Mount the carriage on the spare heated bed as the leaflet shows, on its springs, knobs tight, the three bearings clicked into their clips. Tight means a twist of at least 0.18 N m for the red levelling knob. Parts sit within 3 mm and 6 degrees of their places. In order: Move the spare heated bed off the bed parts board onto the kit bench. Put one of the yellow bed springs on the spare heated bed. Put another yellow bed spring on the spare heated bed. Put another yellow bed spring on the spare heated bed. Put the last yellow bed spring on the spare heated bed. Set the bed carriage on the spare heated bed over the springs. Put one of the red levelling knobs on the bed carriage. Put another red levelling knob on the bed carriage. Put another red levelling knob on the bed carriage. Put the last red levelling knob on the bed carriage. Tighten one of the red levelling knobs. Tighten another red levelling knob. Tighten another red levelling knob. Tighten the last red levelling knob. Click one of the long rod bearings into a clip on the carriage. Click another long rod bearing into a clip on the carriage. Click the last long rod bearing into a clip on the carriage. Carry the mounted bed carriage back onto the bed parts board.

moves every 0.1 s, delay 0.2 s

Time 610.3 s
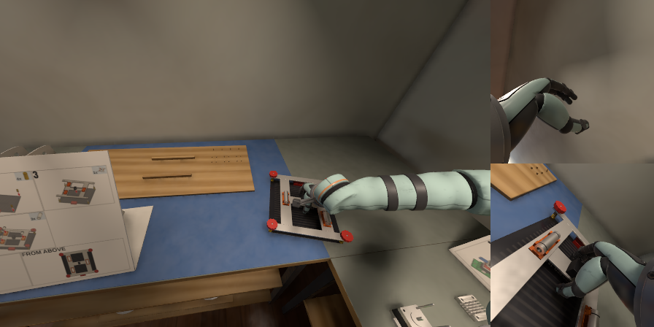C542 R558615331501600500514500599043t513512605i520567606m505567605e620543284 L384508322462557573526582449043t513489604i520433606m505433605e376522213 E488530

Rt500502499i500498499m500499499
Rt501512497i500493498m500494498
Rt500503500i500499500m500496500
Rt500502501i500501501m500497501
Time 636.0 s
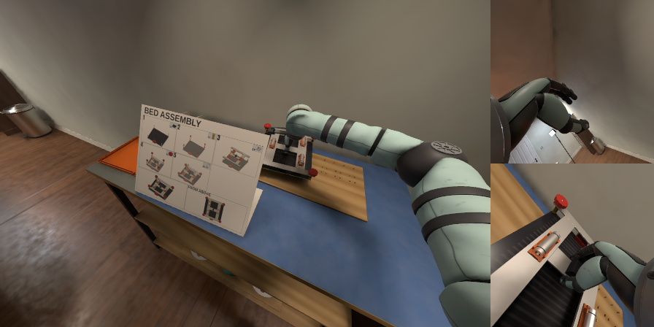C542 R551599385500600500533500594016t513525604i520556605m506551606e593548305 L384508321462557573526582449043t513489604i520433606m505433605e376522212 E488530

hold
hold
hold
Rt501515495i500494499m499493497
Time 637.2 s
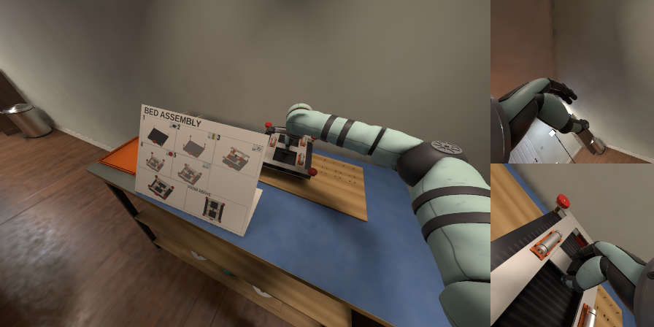C542 R551598385500600500533500594013t514527603i520555605m505550605e593548305 L384508321462557573526582449043t513489604i520433606m505433605e376522211 E488530

hold
hold
E490499
E465498
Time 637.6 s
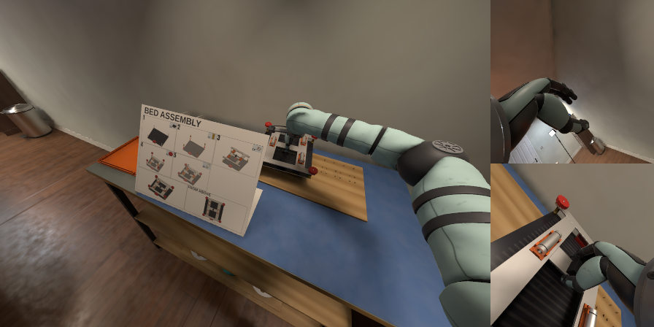C542 R551597385500600500533500594013t514528603i520555605m505550605e593547305 L384508321462557573526582449043t513489604i520433606m505433605e376522212 E488530

E433496
E409494
E403493
E418494
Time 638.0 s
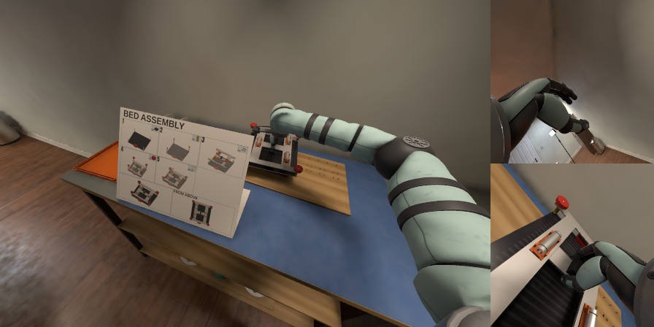C541 R531597389500600500522500598013t514528603i520555605m505550605e583548316 L374508306454557568532582453043t513489604i520433606m505433605e378522196 E481530

E448497
hold
hold
hold
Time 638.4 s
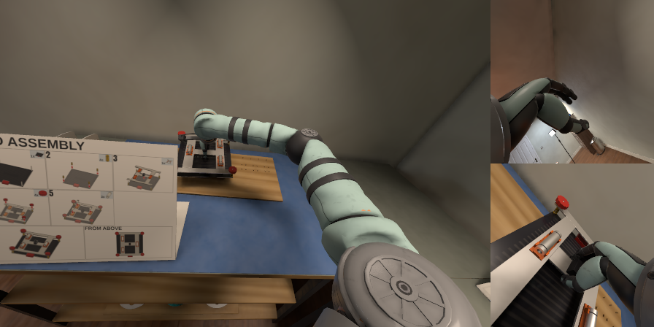C538 R472599388500600500486500599013t514528603i520555605m505550605e546549338 L354509255433557547547582467043t513489604i520433606m505433605e398524154 E460528

hold
hold
hold
R502495498
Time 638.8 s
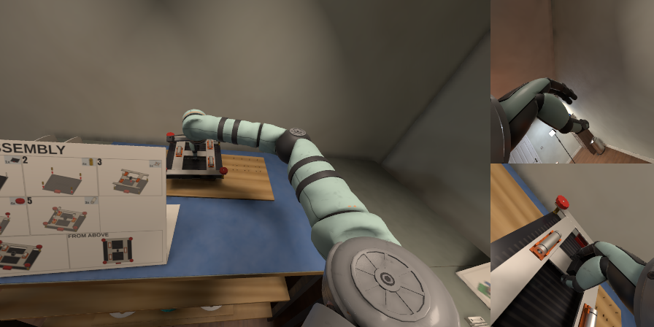C537 R467599387500600500482500598013t514528603i520555605m505550605e543549339 L354509250431557545548582469043t513489604i520433606m505433605e400524150 E458528

R504495499 B500500502
R506495500500501500500 B500500504
R509495500500502500500 B500500506
R512495501501502500500 B501500508
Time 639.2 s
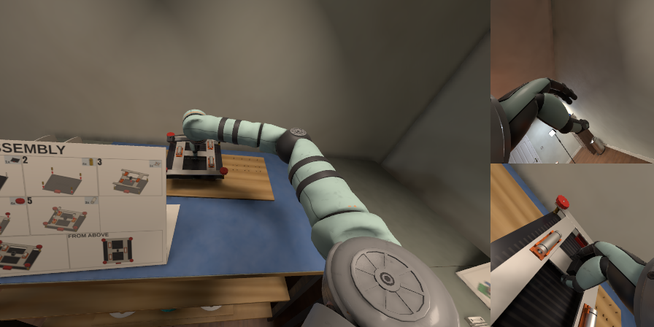C537 R467599387500600500482500598013t514528603i520555605m505550605e543549339 L354509250431557545548582469043t513489604i520433606m505433605e400524150 E458528

R515495502501502500500 B501499511
R518496502500503500500 B501499513
R520496502500503500500 B501500515
R522495503501503500500 B501500516
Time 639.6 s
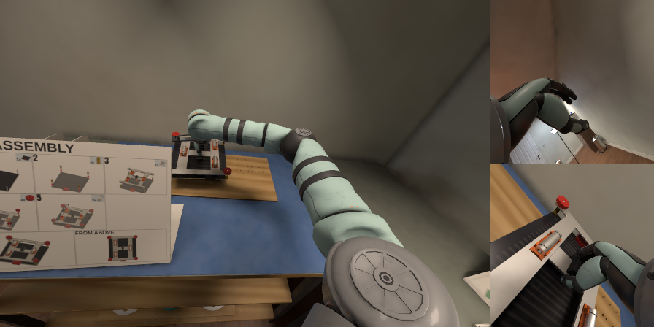C537 R472599389500600500485500599013t514528603i520555605m505550605e547548339 L354509250431557545548582469043t513489604i520433606m505433605e400524150 E458528

R524494502501504500500 B501499518
R527495502500504500500 B501499520
R528495503500504500500 B501499521
R529495503500505500500t501520492 B501499522
